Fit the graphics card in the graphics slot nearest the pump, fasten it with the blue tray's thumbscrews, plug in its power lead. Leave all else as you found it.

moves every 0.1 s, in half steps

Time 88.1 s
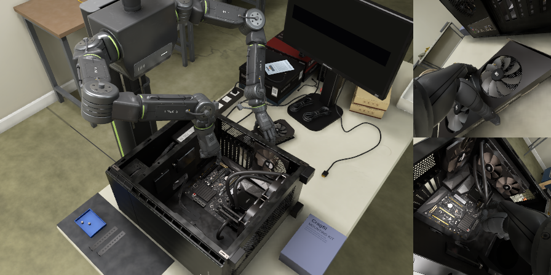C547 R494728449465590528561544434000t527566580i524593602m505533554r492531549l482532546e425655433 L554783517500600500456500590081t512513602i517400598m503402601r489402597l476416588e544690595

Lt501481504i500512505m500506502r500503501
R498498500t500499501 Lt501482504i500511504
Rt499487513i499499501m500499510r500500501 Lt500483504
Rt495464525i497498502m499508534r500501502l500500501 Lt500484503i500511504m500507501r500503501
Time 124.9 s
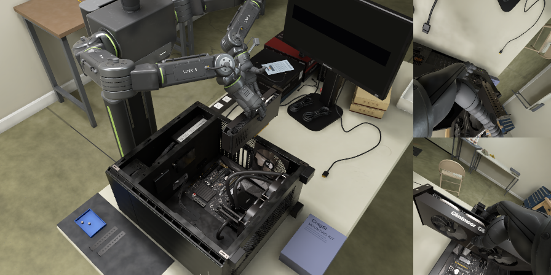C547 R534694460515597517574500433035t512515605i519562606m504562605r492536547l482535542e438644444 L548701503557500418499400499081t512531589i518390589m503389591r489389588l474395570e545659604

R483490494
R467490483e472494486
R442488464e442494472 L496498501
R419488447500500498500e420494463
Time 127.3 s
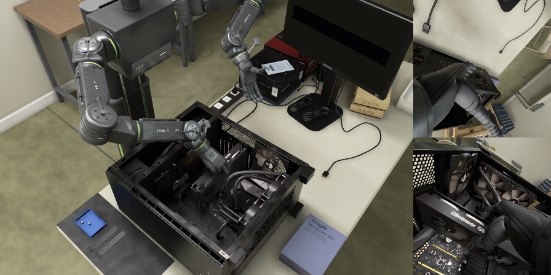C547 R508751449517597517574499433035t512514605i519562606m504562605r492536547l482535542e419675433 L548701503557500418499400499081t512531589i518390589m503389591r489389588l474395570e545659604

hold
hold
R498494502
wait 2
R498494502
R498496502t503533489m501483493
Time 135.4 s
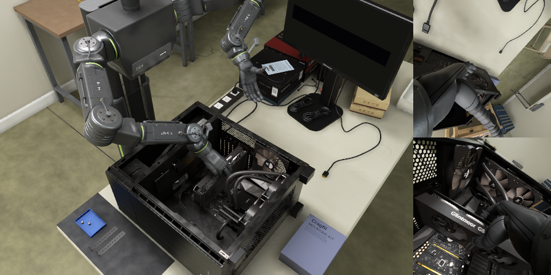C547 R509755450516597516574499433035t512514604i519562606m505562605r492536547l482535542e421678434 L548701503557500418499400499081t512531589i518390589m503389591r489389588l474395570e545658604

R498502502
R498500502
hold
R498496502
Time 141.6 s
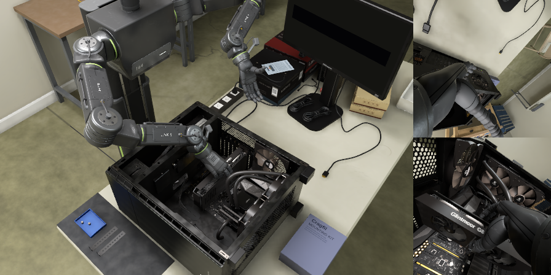C547 R509756449516597516574499433056t513504605i520574606m505573606r492534555l482533550e421679434 L548701503557500418499400499081t512531589i518390589m503389591r489389588l474395570e545658604

R489446494 L498500502497496505500
R489432494 L500502502493490513500
R489420492e482448490 L500504502490484520500
R491402494e480438490 L501504504486478528500e501506496
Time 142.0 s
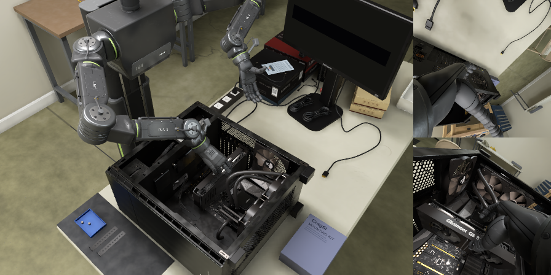C547 R507746448516597516574499433056t513505605i520574606m505573606r492534556l482533550e417674432 L548701503560501420505400502081t512531589i518390589m503389591r489389588l474395570e545659604

R493386495e479428494 L501506504485474532500
R496374499502500498500e478428496 L501506504483472535500
R498370502502502498500e478432498 L499506504483470535500
R505382507509504494500e482444500 L497506504483470535500
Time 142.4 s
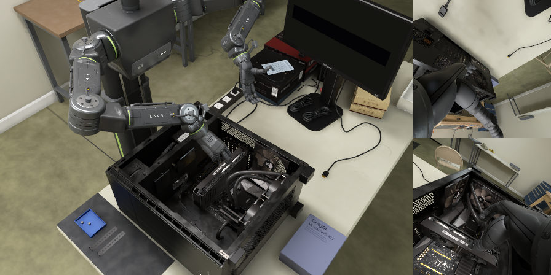C547 R507727448517597517574499433056t513505605i520574606m505573606r492534556l482533550e414662431 L549703504571507430523404513081t512531589i518390589m503389591r489389588l474395570e545660603

R512406513515506489500e487462502 L497508505485470536500
R519434518524510480500 L495508505485470536500
R526456524529512475500 L495508503485470536500
R527468526534514472500 L495508503483470535500
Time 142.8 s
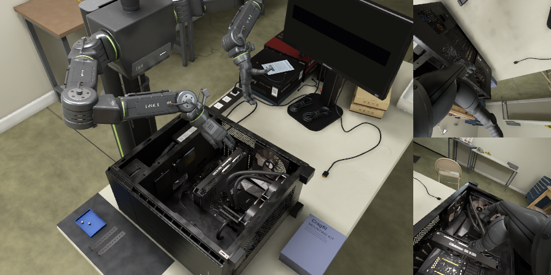C547 R510714450526593526570500429056t513505605i520574606m505573606r492534556l482533550e411658431 L549704505580517442538412527081t512531589i518390589m503389591r489389588l474395570e545661603

R527474526538514471500 L493508503483470535500
R525474526540514471500 L493506505485470536500
R525472526540514473500 L491506504485468536500
R523472527542514474500 L491506502485468536500
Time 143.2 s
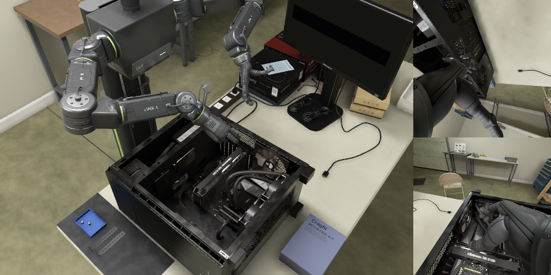C547 R515710455542580542565506424056t513505605i520574606m505573606r492534556l482533550e410663431 L548706506584529454549424542081t512531589i518390589m503389591r489389588l474395570e545663602

R521472527542512476500e496526497 L489508502485468536500
R519472526544508476500e496524499 L489506502485468534500
R519474528543504478500e494522499 L489506502487468534500
R517482528545500478500e496526499 L487506502487468534500
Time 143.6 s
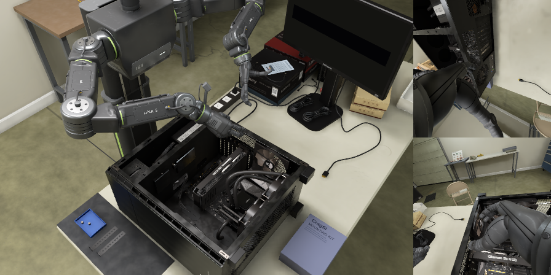C547 R519705460554562557562516423056t513505605i520574606m505573606r492534556l482533550e409667430 L547708506584542467553438558081t512531589i518390589m503389591r489389588l474395570e546664601

R516486530545498478500 L487506502487468536500e501504494
R515490527547494481500 L488504500487468536500
R513488527547494481500 L486502499487468536500
R510490522547492481500 L484504499487468534500
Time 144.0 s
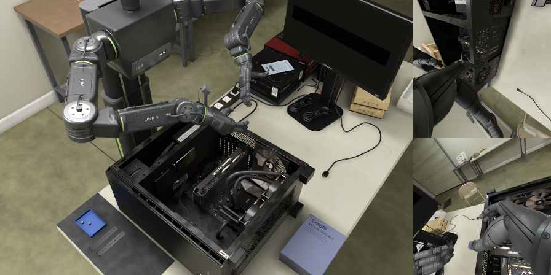C547 R523702465558539571566528431056t513505605i520574606m505573606r492534556l482533550e409671431 L545709506579557478553454571081t512531589i518390589m503389591r489389588l474395570e546664601

R508488520545494478500 L484504499487466534500
R505484517545494478500 L484502499487466534500
R503484515545494478500 L484502499489466535500
R502480509545494478500 L482500498489468535500
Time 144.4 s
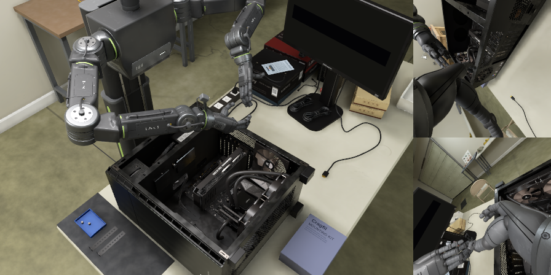C547 R524699468558513580573537442056t513505605i520574606m505573606r492534556l482533550e409673431 L542710506570570488545469584081t512531589i518390589m503389591r489389588l474395570e546665600

R499478504545496478500 L482500498489468535500
R496476499545496478500 L482500496489466535500
R492476498545494478500 L482500496489466535500
R489478492543494478500 L481498494489466535500
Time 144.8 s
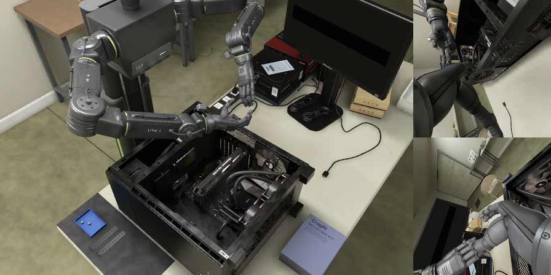C547 R524695468556485581579541454056t513505605i520574606m505573606r492534556l482533550e413665431 L539711506556582496533482593081t512531589i518390589m503389591r489389588l474395570e546667599

R488478489543494478500 L481496494491466535500
R485478485543496478500 L481496494491466535500
R483478484541496478500 L481496494491466535500
R483482482537496479500 L481496494491466535500e501502494
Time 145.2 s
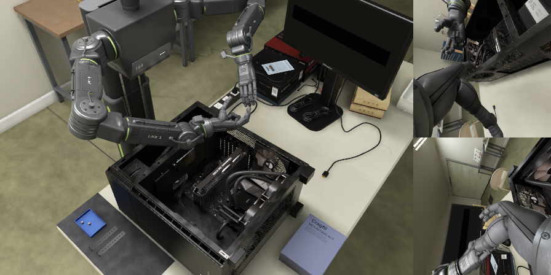C547 R522690466550459576585541466056t513505605i520574606m505573606r492534556l482533550e414668431 L536711505539592501517492598081t512531589i518390589m503389591r489389588l474395570e546668598

R487486485528498483500 L481494494491466535500e501496494
R490490490519498487500 L481492492491466535500e501498496
L481492492493466535500
L481492492493466535500
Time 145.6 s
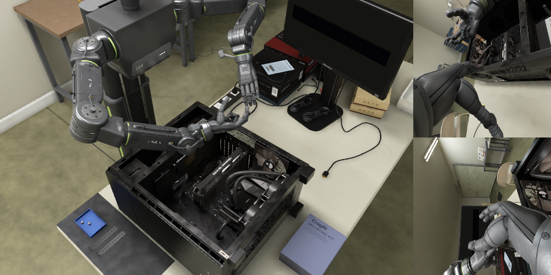C547 R520688463546446571588538472056t513505605i520574606m505573606r492534556l482533550e414672431 L533710504520598502499499600081t512531589i518390589m503389591r489389588l474395570e546667598

L481492492493466533500
L483492493494470527500
L487492495496478522500
L491494496497486514500
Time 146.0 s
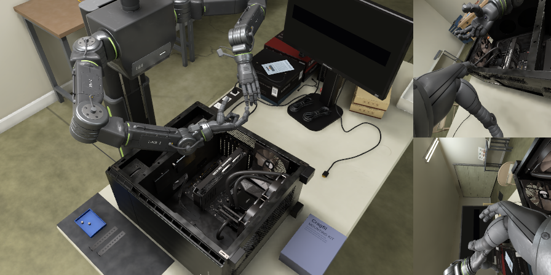C547 R520688463545445570588538472056t513505605i520574606m505573606r492534556l482533550e414672431 L530709502503600501481500598081t512531589i518390589m503389591r489389588l474395570e546668597

hold
hold
L498500502
hold
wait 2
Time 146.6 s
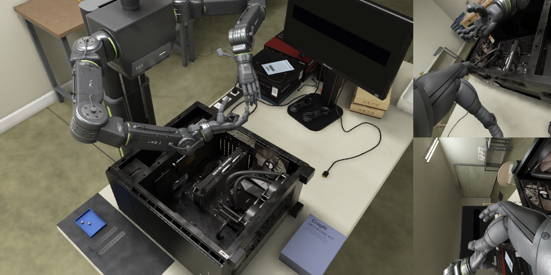C547 R520688463545445570588538472056t513505605i520574606m505573606r492534556l482533550e414672431 L529709502500600500478500598081t512531589i518390589m503389591r489389588l474395570e546668597

hold
L500500500
hold
hold
L498500502
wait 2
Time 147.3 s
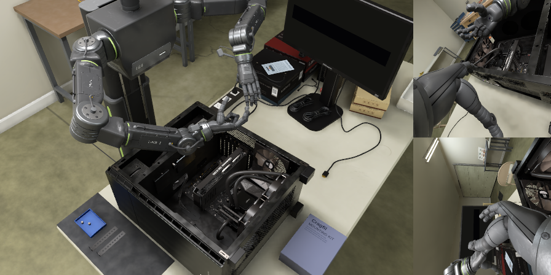C547 R520688463545445570588538472056t513505605i520574606m505573606r492534556l482533550e414672431 L529709502500600500478500598081t512531589i518390589m503389591r489389588l474395570e546669597

B499497500
B495488500
B491475501
B486463501
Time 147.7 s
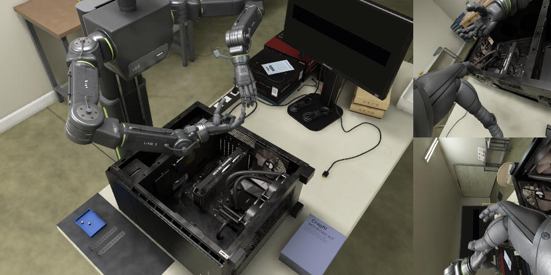C547 R515688461545446571588538472056t513505605i520574606m505573606r492534556l482533550e409672429 L524710500500600500478500598081t512531589i518390589m503389591r489389588l474395570e542669595

B482452501
B479445502
B478441502
B478441502
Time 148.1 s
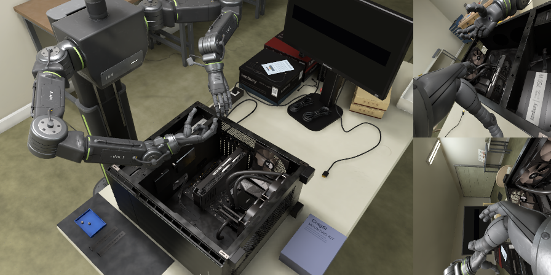C547 R492688449545445571589537473056t513505605i520574606m505573606r492534556l482533550e389672418 L501709488500600500478500598081t512531589i518390589m503389591r489389588l474395570e521668585

B478443502
B481449502
B484458501
L501500504500500502500 B488469501
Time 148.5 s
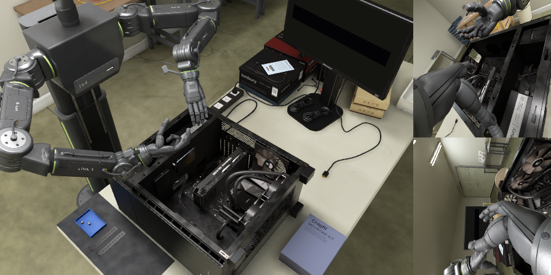C547 R473688439544445571589537473056t513505605i520574606m505573606r492534556l482533550e369672408 L481709478500600500477500597081t512531589i518390589m503389591r489389588l474395570e500669575

B493482500
L507500507 B498492500
B500493500
B500485500
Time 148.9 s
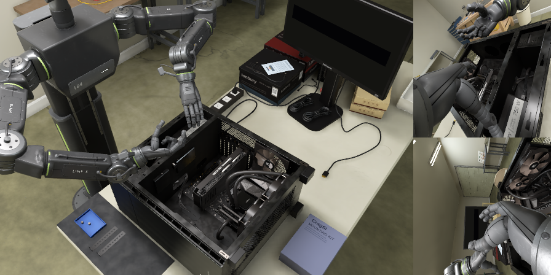C547 R471688438545446571589538473056t513505605i520574606m505573606r492534556l482533550e364672405 L479710477499600500477500597081t512531589i518390589m503389591r489389588l474395570e495669572

B499474500
B498464500
B497455500
B497448500
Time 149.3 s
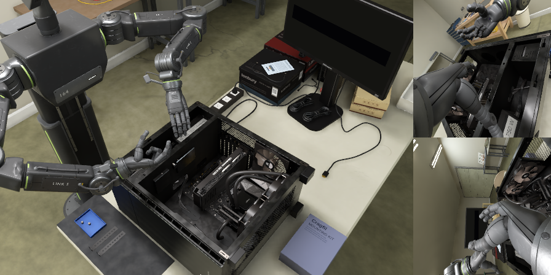C547 R458688426544445571589538473056t513505605i520574606m505573606r492534556l482533550e354672395 L467709465499600500477500597081t512531589i518390589m503389591r489389588l474395570e485668561

B497443500
B497439500
B497435499
B497432499
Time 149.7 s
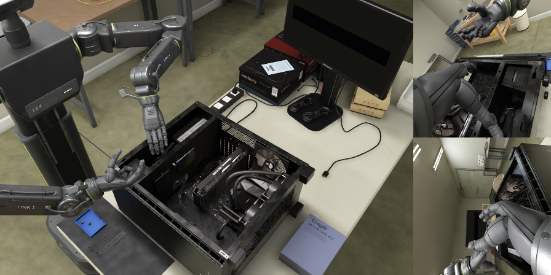C547 R440688408545445571589538473056t513505605i520574606m505573606r492534556l482533550e336672377 L449709446499600500477500597081t512531589i518390589m503389591r489389588l474395570e467669544

B496431499
B496432500
B497434500
B497437500
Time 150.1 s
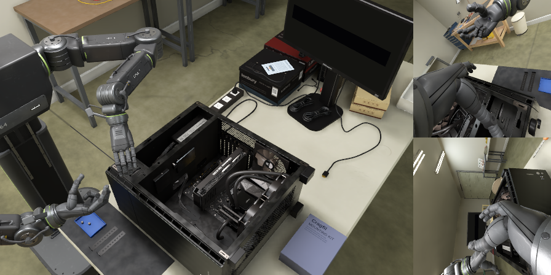C547 R419688387545445571589537473056t513505605i520574606m505573606r492534556l482533550e316672357 L428709426500600500478500597081t512531589i518390589m503389591r489389588l474395570e447669524

B497442500
B497448500
B498456499
B498464499
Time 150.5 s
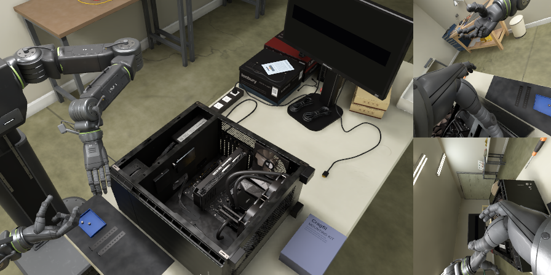C547 R404688372545445571589537473056t513505605i520574606m505573606r492534556l482533550e300672341 L413709410500600500478500597081t512531589i518390589m503389591r489389588l474395570e432669508

B499472500
B499481500
hold
hold
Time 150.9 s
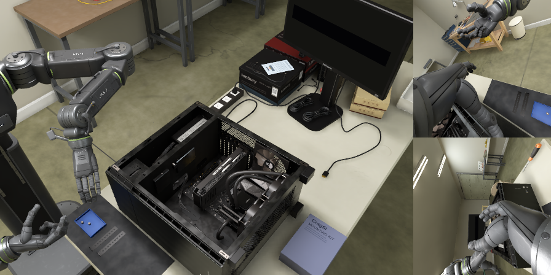C547 R400688367545445571589538473056t513505605i520574606m505573606r492534556l482533550e294672335 L408709406500600500478500597081t512531589i518390589m503389591r489389588l474395570e426669502

hold
hold
hold
hold
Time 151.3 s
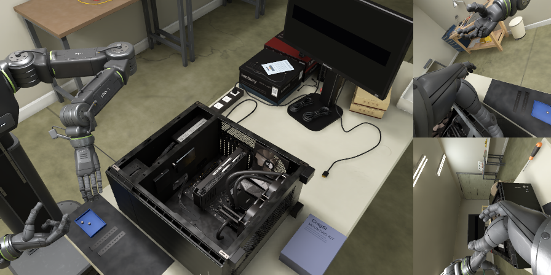C547 R401688368545445571589538473056t513505605i520574606m505573606r492534556l482533550e294672335 L409709407499600500478500597081t512531589i518390589m503389591r489389588l474395570e426669502

Li500501501
Lt501497503i499505505m500512505r500505502
Lt501491508i497511510m500544505r500530510l500509510
Lt501484511i496514510m501565485r501565496l505545518
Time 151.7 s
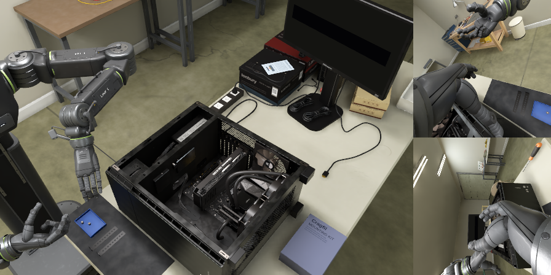C547 R401688368545445571589538473056t513505605i520574606m505573606r492534556l482533550e294672335 L409709406499600500478500597081t513525595i516396597m503421597r489410596l474401577e426669502

Lt502484510i496517509m502555468r502567471l508568497
Lt500488506r502541462l506556471
Lt500494503r501513475l504525465
Lt499498501m500502495l501505480
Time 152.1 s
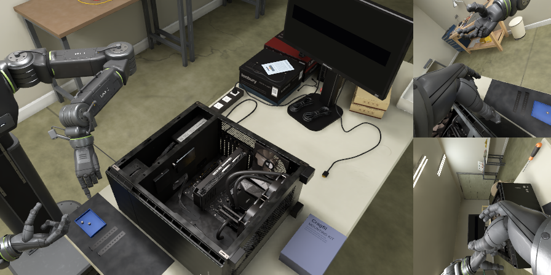C547 R400688368545445571589538473056t513505605i520574606m505573606r492534556l482533550e294672335 L409709406499600500478500597061t513511603i513413605m505462565r491466560l482467555e426669502

Lm500501497r500500498
Lm500501498r501500498
Ri500501500m500500499 Ll500500499
Rt500497500i499504500m499491497 Lr500500498
Rt500491500i496510500m499474486 Lr500500498
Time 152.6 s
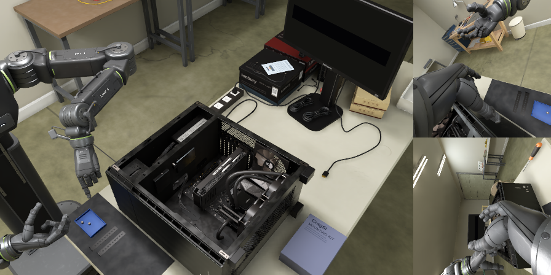C547 R401688368545445571589538473056t513505605i519575606m505571604r492534556l482533550e294672335 L409709406499600500478500597060t513511603i513414605m505463563r492466558l482468550e426669502

Rt500487499i495512499m500468471
Rt500488498i495510498m501476463 Lr500500499
Lr500500499
Ri498502499
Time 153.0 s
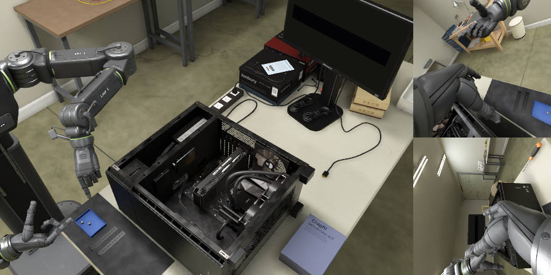C547 R401688368545445571589538473059t512491603i514588604m505537567r492534556l482533550e294672335 L409709406499600500478500597060t513511603i513413605m505463563r492466556l482468550e426669502

Rm500499496
hold
hold
hold
Rt500511501i500495501 L495514503502498498500t500495502i500506501
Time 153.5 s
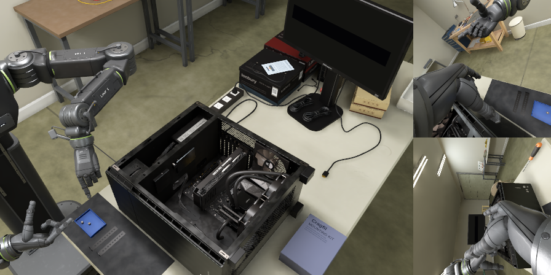C547 R401688368545445571589538473060t513490603i513589604m505536563r492534556l482533550e294672335 L409709406499600500478500597060t513511603i513414605m505463563r492466556l482468550e426669502

Rt500516501i500489501 L493532507504496499500t500489502i500512501
Rt500516501i500488501 L485566511507490497500t500489501i500511500
Rt500514500i500490499 L479592514509486496500t500491500
Rt500513500i500490499 L469614520511484496500t500493499i500507499
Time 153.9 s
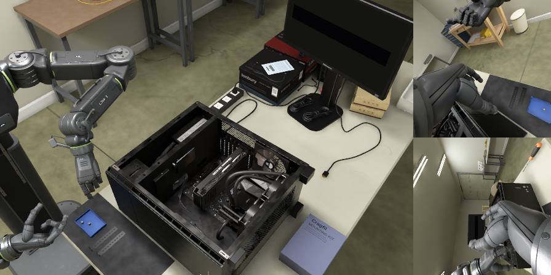C547 R401688368545445571589538473032t513510604i513573605m505536563r492534556l482533550e294672335 L407720408501600504472496596040t513498605i513427605m505463563r492466556l482468550e426672501

Rt500512500i500488500 L458624524509482494500t499494499i500511500
Rt500510500i500487500 L447626528507482495500t499491500i500512500e494562480
Rt500508500i500488500 L437622530503482495500t500490500i500512500
Rt500500499i500497500 L426614532498484498500t500491500i500506500
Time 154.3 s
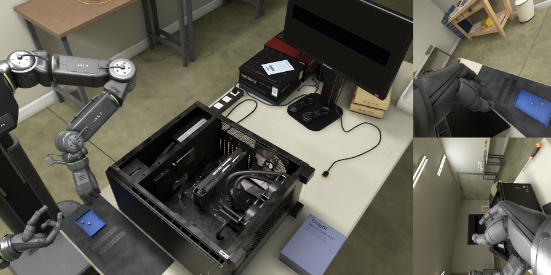C547 R401688368545445571589538473013t513522604i513558605m505536563r492534556l482533550e294672335 L399741412503600508463493592022t513487605i513442606m505463562r492466556l482468550e425682497

Rt501511497i501488497m500500498r500500498l500500499 L418608534494484499500t500491500i500506500
Rt500502500i500496500m500501500r499500500l501500500 L409600535489486502500t500490500i500505500
Rl500500501 L410594533487486502500t500497499i500505499
Rt500501500i500498500m500500501l500500501 L423594527489490504500t501487496i502515495m500500498r500500498l501499498e466576497
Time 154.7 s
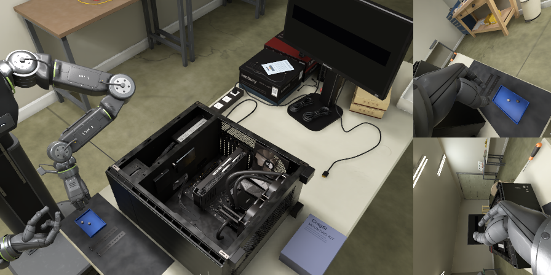C547 R400688368545445571589538473008t513525604i513554605m505537562r491534556l482533550e294672335 L385757417502600503455498589010t513478604i513448605m505463562r492466555l482468550e421696496

Rt501515496i502485495m500500498r500500498l500500498 L443598521491492502500t500496500i500501500m499500500r499500500l500499500e468566498
Rt500501500i500499500m500499500r501500500l500500499 L467602514t500494499i500504499m500500499r500500499l500499500e472554496
Rt501505499i501495499m500500499r500500499l500500499 L482600507t501488496i502509496m500500498r500499498l500500498e474546497
Rt499492503i498509503m500500501r500500501l500500501 L493582503t500502501i500496501m500500501r500500501l500501500e480534496
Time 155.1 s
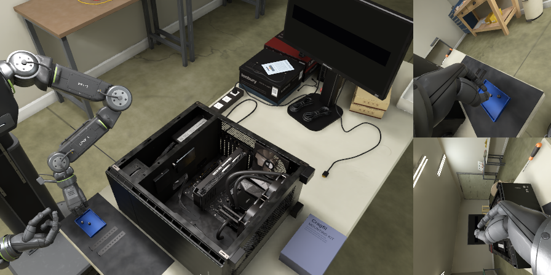C547 R400688368545445571589538473000t513531603i514546603m505537561r492534555l482533549e294672335 L380774419501600501453500588000t513467602i515458602m505463560r492466554l482467548e416706496

Rt499494502i499507502 L498560502i498491503l500500501e484524497
L500536502e492514498
Li499496501e496506499
Rt500499500 Ll501500500
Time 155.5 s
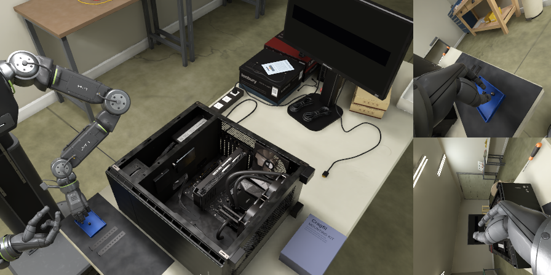C547 R400688368545445571589538473007t512525605i513554606m505537562r492534555l482533550e294672335 L380780419501600501453500588007t513475605i513448605m505463563r491466556l482467550e413709495

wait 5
R500498502
hold
hold
L498502502500498502500
L498508502498494502500
L498516500498490500500
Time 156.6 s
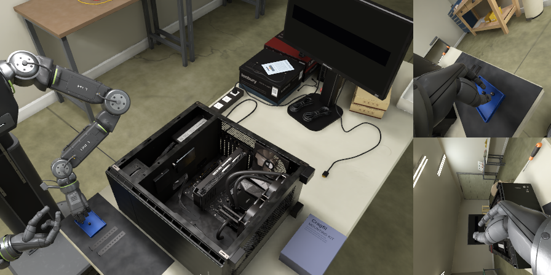C547 R401688368545445571589538473008t512525605i513554606m505537562r492534555l482533550e294672335 L380780419500600500452500588007t513475605i513447606m505463563r491466556l482467550e413710495

L498522500500486500500
L498526500500488500500
L500524500500490500500
L500520502
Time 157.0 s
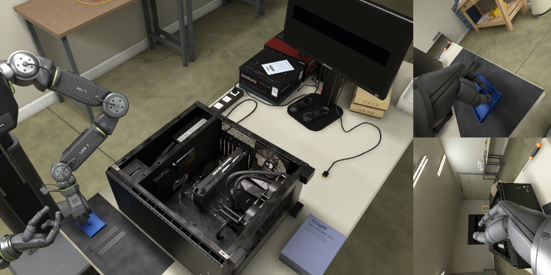C547 R401688368545445571589538473008t512525605i513554606m505537562r492534555l482533550e294672335 L380784419500600500446500584007t513475605i513447606m505463563r491466556l482467550e411713494

L498516502
L498512502
hold
hold
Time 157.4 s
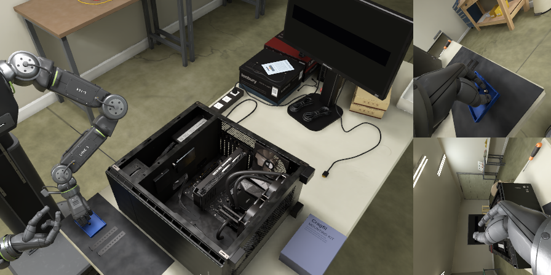C547 R401688368545445571589538473008t512525605i513554606m505537562r492534555l482533550e294672335 L380787419500600500445500584007t513475605i513447605m505463563r491466556l482467550e410714494

L500502502
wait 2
R500500502 Lt499496500i500503500
Lt500494500i501505500
Lt500494500i501506500
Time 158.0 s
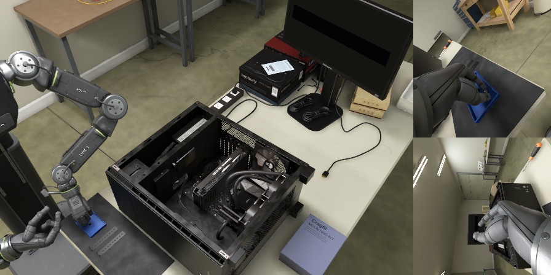C547 R401688368545445571589538473008t512525605i513554606m505537562r492534555l482533550e295672335 L380787419500600500445500584002t513471605i513449606m505463563r491466556l482467550e410714494

Lt500494500i501507500
Lt500495500i501507500
Lt500496499i501505498m500500499r500500499
Li500505498m500500498r500500498l500500499
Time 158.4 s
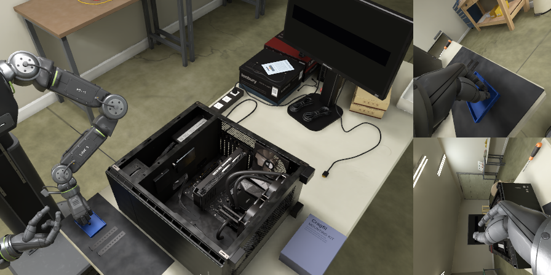C547 R401688368545445571589538473008t512525605i513554606m505537562r492534555l482533550e295672335 L380787419500600500445500584000t513470605i514453606m505463562r491466555l482467550e410714494

Li500503498m500500497l500500498
Li500502498r500500498
hold
hold
